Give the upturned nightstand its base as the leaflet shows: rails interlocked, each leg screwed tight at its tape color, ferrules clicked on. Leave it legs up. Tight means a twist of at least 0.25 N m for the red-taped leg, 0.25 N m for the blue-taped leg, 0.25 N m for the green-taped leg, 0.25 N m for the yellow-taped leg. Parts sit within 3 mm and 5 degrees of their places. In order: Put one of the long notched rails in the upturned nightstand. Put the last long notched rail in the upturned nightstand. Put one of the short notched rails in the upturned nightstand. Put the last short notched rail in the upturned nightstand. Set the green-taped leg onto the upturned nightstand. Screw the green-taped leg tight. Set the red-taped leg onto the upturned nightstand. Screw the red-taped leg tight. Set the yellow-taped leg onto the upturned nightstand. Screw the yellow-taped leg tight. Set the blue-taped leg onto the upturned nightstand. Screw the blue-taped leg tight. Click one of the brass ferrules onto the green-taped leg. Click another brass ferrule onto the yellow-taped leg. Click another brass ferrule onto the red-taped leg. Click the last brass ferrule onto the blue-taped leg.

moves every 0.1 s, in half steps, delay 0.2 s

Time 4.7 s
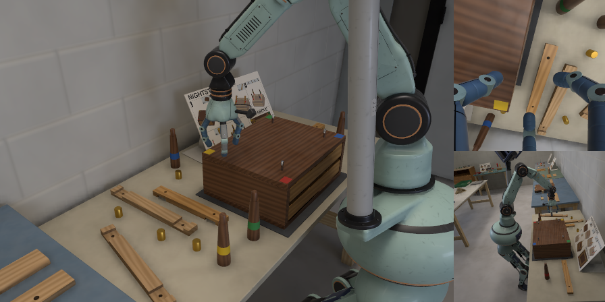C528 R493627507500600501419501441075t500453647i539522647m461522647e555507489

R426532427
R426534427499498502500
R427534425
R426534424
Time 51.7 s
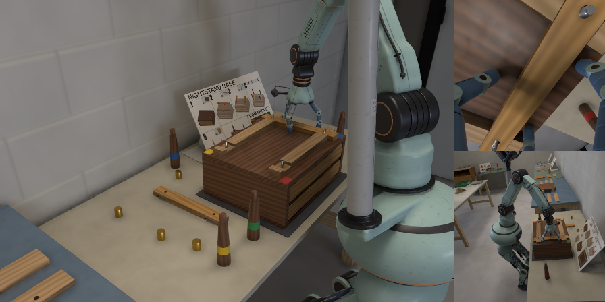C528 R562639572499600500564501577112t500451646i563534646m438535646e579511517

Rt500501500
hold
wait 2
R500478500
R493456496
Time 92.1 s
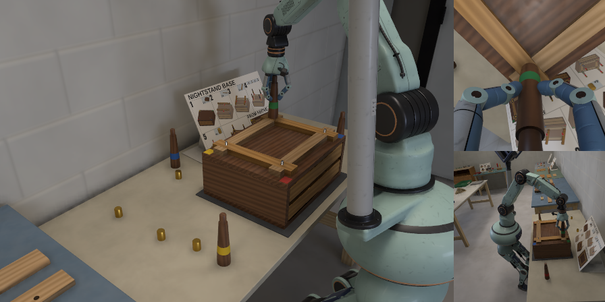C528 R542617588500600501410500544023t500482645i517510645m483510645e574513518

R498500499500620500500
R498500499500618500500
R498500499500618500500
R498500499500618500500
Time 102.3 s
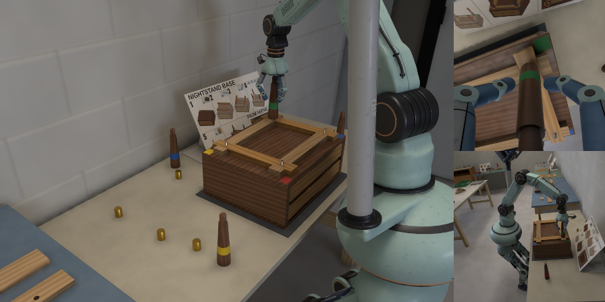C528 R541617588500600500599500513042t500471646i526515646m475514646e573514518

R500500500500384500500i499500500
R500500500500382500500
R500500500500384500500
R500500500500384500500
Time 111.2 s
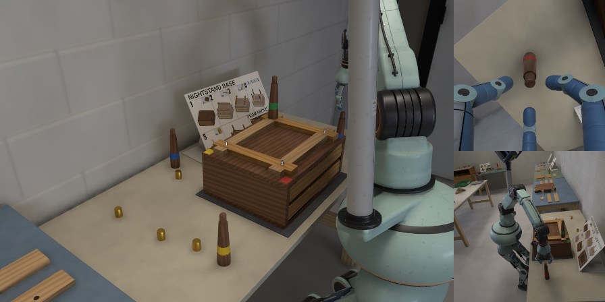C528 R615636614500600500402500520049t500468646i529516647m472517647e603530540

R499570502
R500582500
R498584499
R498576499
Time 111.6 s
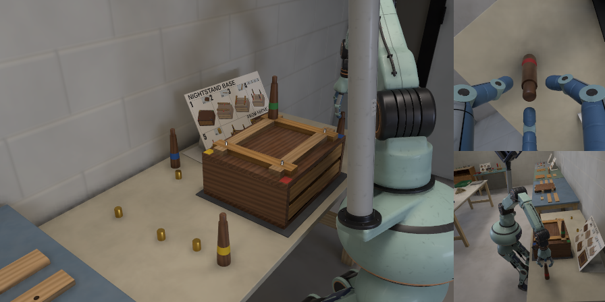C528 R615647614500600500402500520049t500468646i529516647m472517647e604534543

R500558500
R500538500
R500516500
R500506500
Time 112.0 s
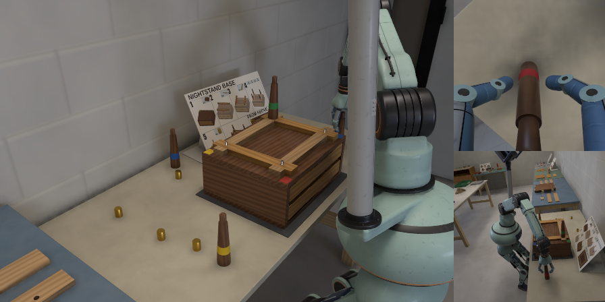C528 R615662614500600500402500520049t500468646i529516647m472517647e604543548

hold
hold
Rt500504500i495498500m504497500
hold
Rt500504500i495498500m504497500
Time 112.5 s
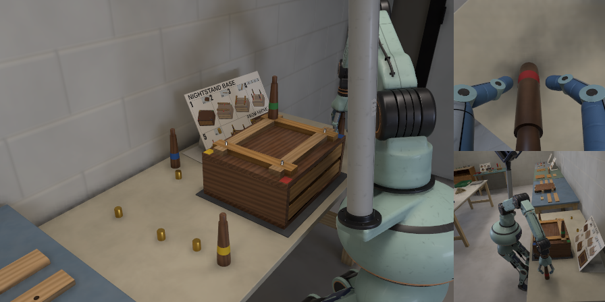C528 R615663614500600501402500520049t500468646i528516647m472517647e604544549

Rt500504500i495497500m504498500
Rt500504500i495497500m504498500
Rt500504500m504498500
Rt500504500i495497500m504498500
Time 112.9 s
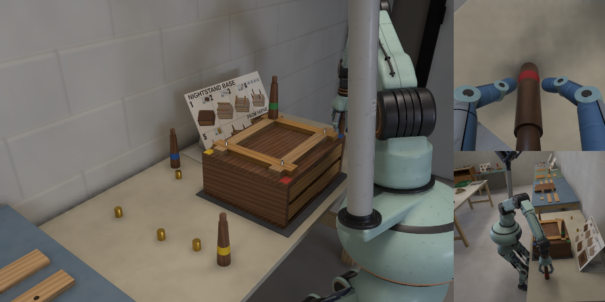C528 R615663614500600501402500520037t500473646i522513647m477513647e604544549

Rt500504500i495497500m504498500
Rt500504500i495497500m504498500
Rt500499500i500500499m504497500
Rt500504498i493496496m506497497
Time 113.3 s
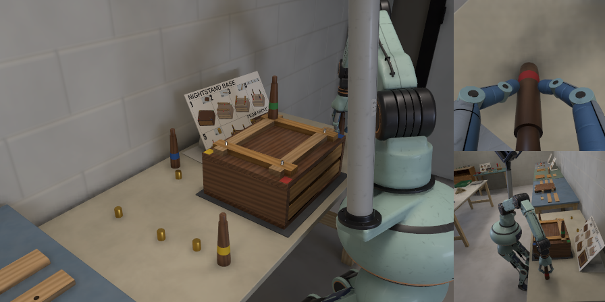C528 R615663614500600501402500520028t500478647i518510647m481511647e604544549

Rt500512495i484491491m514492492
Rt500515493i481489490m517491490
Rt500514494m516491491
Ri483490491
hold
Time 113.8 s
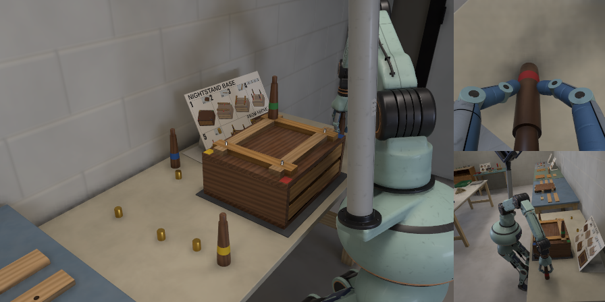C528 R615663614500600501402500520025t500478646i517510646m483510646e604544549

hold
R500476500
R500452500
R500426500
R500410500t500514494m517490491
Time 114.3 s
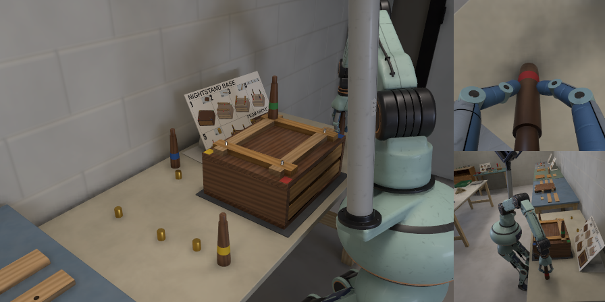C528 R615662614500600500402500520024t500479646i516510646m483510646e604543548

R500418500t500516493i480488489m519489489
R500444500t500518492i478487487m521488487
R500472500t500519491i477486486m522487486
hold
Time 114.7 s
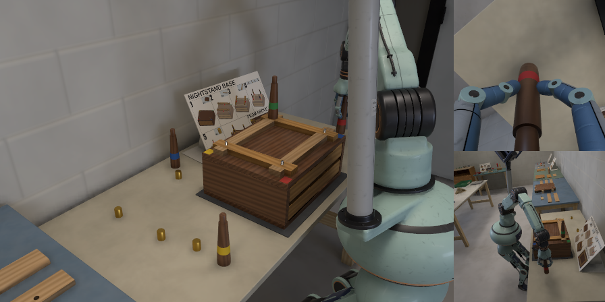C528 R615645614500600501402500520024t500479646i516510646m483510646e603534543

hold
hold
R499478502
R499454502
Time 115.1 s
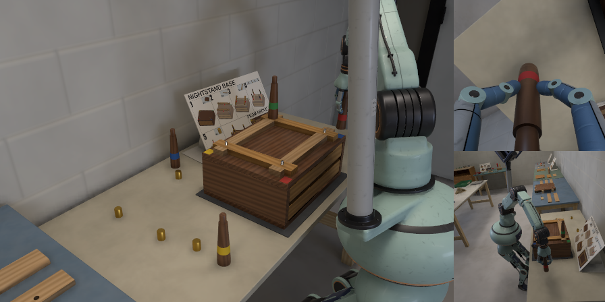C528 R615641614500600501402500520024t500479646i516509646m483510646e603532541

R499424497500498500500
R496406492500494500500
R484402477500484500500
R472410459500472500500
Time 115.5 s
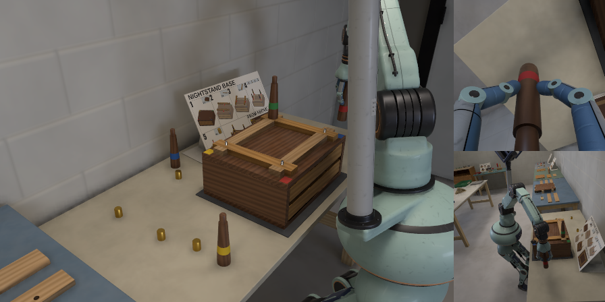C528 R615629614500600501402500518024t500479646i516509646m483510646e603528538

R457432438498458499500
R446458423498446499500
R440478417498440499500
R440492414497438501500
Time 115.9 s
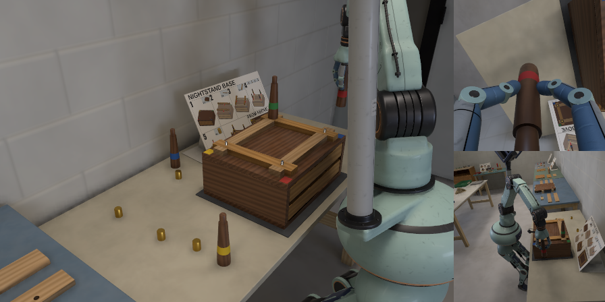C528 R607612603500600501400500494024t500479646i516509646m483510646e599515526

R439498411499438502500
R439498411499438502500
R437496410498438499500i478485486
R439496411498438499500
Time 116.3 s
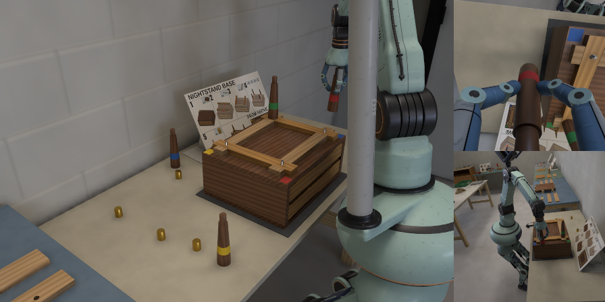C528 R594611584500600501414501450024t500479646i516509646m483510646e594504511

R437496410499438502500
R437496410499438502500
R437498410497438501500
R439498411497436501500
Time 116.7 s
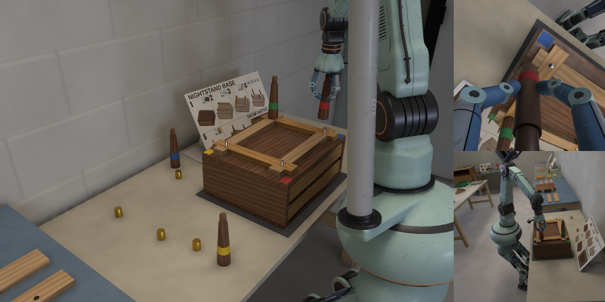C528 R581610565500600502445501416024t500479646i516509646m483510646e590497496

R439496411497436501500
R438496413499438502500
R438498413499440502500
R438498413499440502500
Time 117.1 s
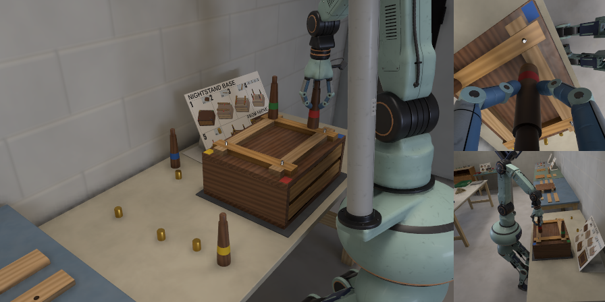C528 R568609545500600501490501401024t500479646i516509646m483510646e591494482

R438496413497438501500
R437496410497438501500
R437498410499438502500
R438498413499440502500
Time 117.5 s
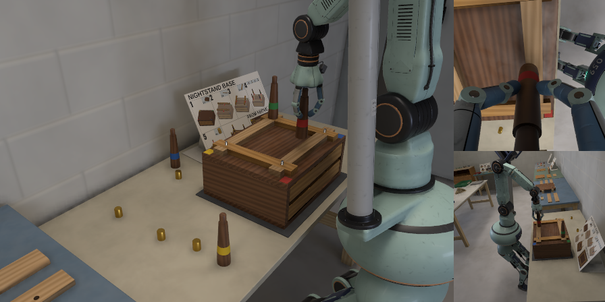C528 R555609526500600501536501407024t500479646i516509646m483510646e596492472

R439496416497440501500
R441498419497442501500
R458512441497458501500
R476524467497478501500
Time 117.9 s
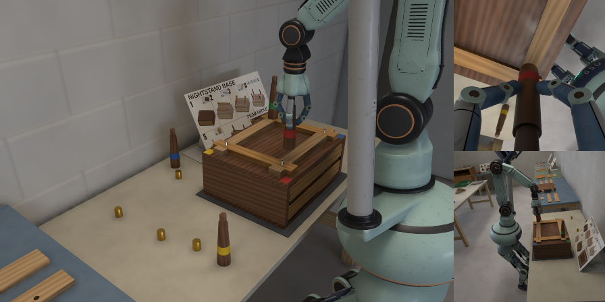C528 R543608507500600502573501432024t500479646i516509646m483510646e600491471

R491520489
R497508498
hold
R500498500499500502500
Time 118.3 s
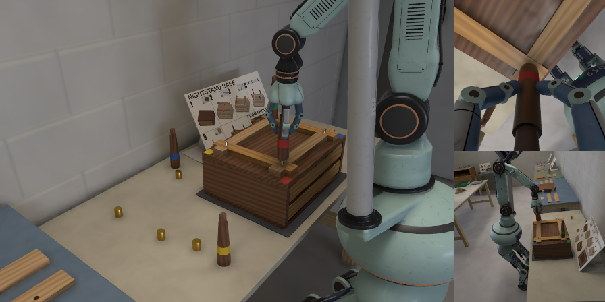C528 R538612501500600501583500444024t500479646i516509646m483510646e598492474

hold
hold
R500508500502500501500i479485487m521486487
R501516498503500502500
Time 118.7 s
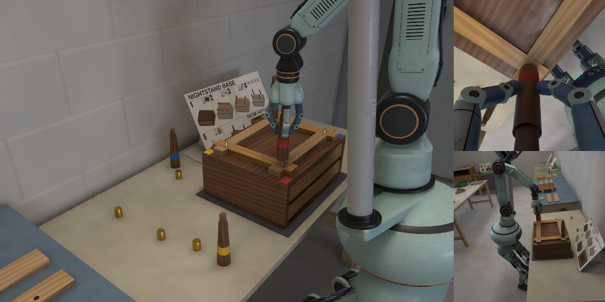C528 R538612500500600500582501443024t500479646i516509646m483510646e598492473

R501518498
R501514498
R502512501
R503516499
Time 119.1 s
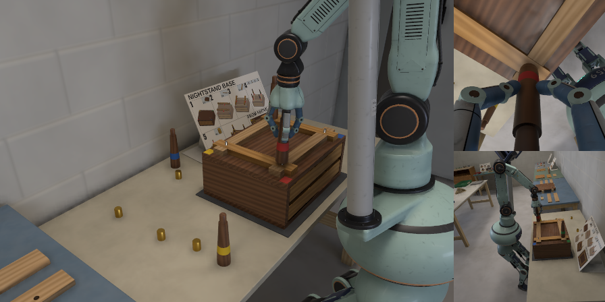C528 R538615500498600502582502443024t500479646i516509646m483510646e597492474

R501516498
Ri476487486m522488487
hold
hold
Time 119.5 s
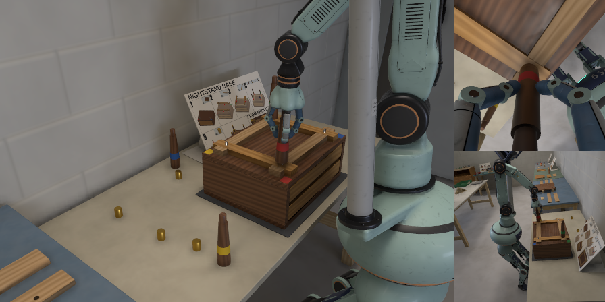C528 R538615500498600502582503443024t500478646i516508646m483509645e596492474

R503508499
R503502499
R500498500
R500494500
R500494500
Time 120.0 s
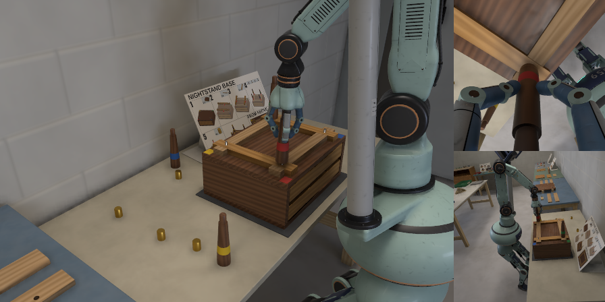C528 R538615500498600502582503443024t500479646i516509646m483510645e597492474

hold
hold
hold
R501502498501500498500
R501504498504500498500
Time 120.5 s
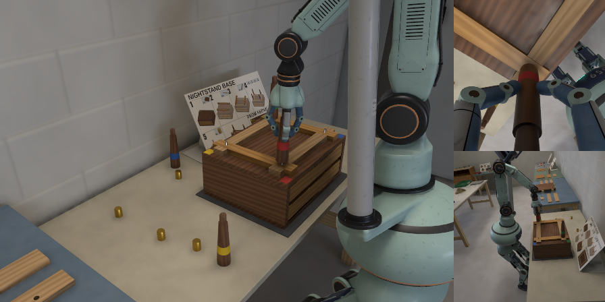C528 R538614500499600502582502443024t500479646i516509646m483510646e597492474

R501508498
R501510498
R502510501
R499510502
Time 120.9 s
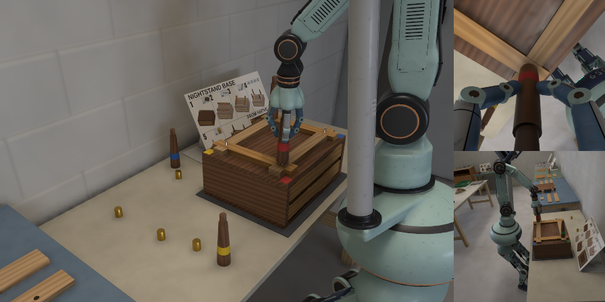C528 R539615500500600503582502444024t500479646i516509646m483510646e597492474

R500506500
hold
hold
R500504500500512500500t500527484i467481473m532481475
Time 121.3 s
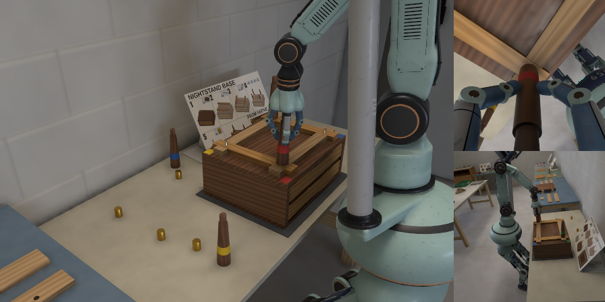C528 R539616500499600503582502444024t500479646i516509646m483510646e595492475

R500504500500528500500t500534478i460477463m538478466
R500502500500564500500i460477462m539477465
R498502499498598499500
R498502499498614499500
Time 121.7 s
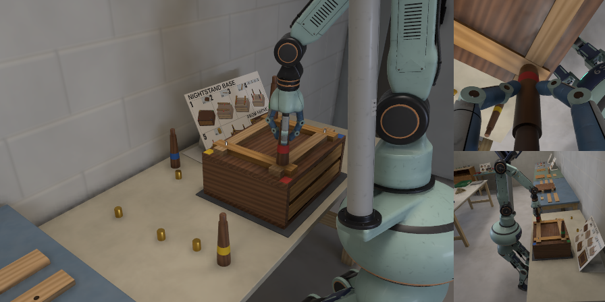C528 R539617500500600503573503431023t500479646i516509646m483510645e595492475

R498502499500620500500
R498502499500618500500
R498502499500618500500
R498502499500620500500
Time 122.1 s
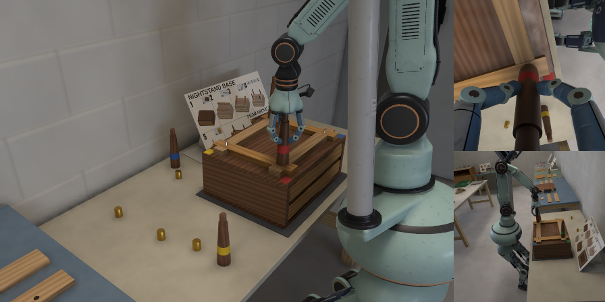C528 R538617500502600502497502400023t500479645i516509646m484510645e594492476

R500502500500620500500
R500502500500618500500
R499502502499620502500
R499502502499620502500
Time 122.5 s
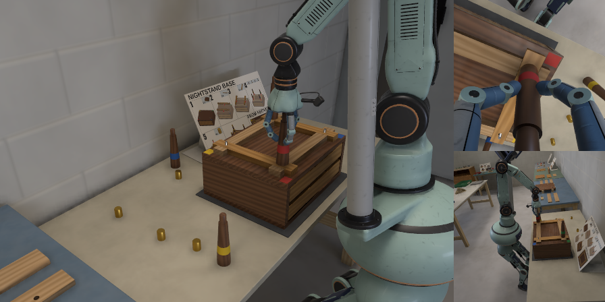C528 R538617500502600500421501439023t500480645i516509646m484510645e593492476

R500502500500618500500
R500502500500618500500
R502502501500618500500
R502502501499618502500
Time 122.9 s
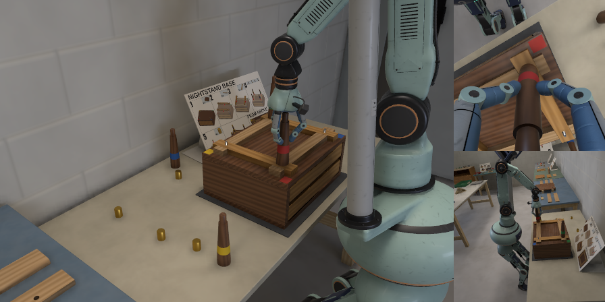C528 R538617500500600498403501523023t500480645i516509646m484510645e593492476

R502502501499618502500
R502502501500618500500
R502502501500618500500
R503502499500618500500i459478462m538476465
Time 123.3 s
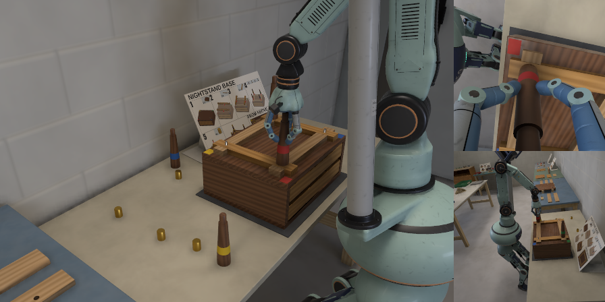C528 R538617501498600498456501590023t500480645i516509646m484510645e594492475

R503502499500618500500
R503502499500620500500
R503502499500618500500
R503502499500620500500
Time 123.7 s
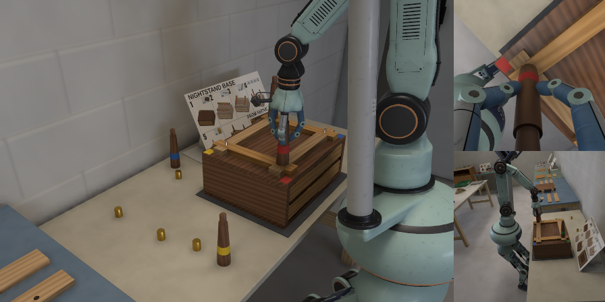C528 R538617501497600500541501591023t500479645i516509646m484510645e595492475

R501502498500620500500
R501502498502620501500
R501502498502612501500
R501502498500570500500
